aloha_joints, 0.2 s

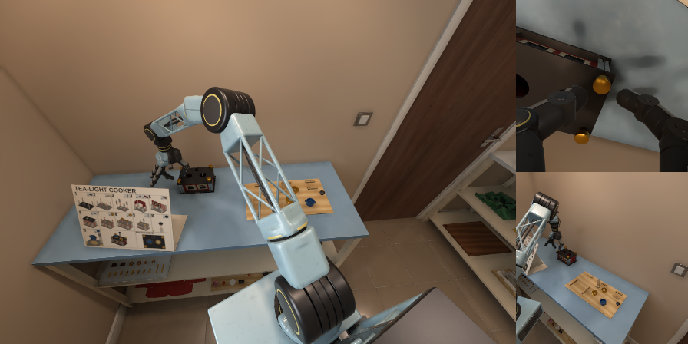R joints 2 55 30 73 -28 60 -51, 852 211 1024, 0 0 -100, 12 99 0, 31, tips 0 -28 176, 30 119 162, 0 26 178, -30 121 161. Torso joints 605. Base. Camera 13 166 1760, 63 -33 -70, -46 -89 0
[0.033, 0.955, 0.526, 1.277, -0.495, 1.041, -0.893, 0.21, 0.000, -0.028, 0.176, 0.030, 0.119, 0.162, 0.000, 0.026, 0.178, -0.030, 0.121, 0.161, 0.605, 0.000, 0.000, 0.000]

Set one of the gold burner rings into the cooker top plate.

[0.032, 0.955, 0.526, 1.277, -0.495, 1.041, -0.893, 0.22, 0.000, -0.029, 0.176, 0.030, 0.125, 0.158, 0.000, 0.028, 0.178, -0.030, 0.125, 0.157, 0.605, 0.000, 0.000, 0.000]
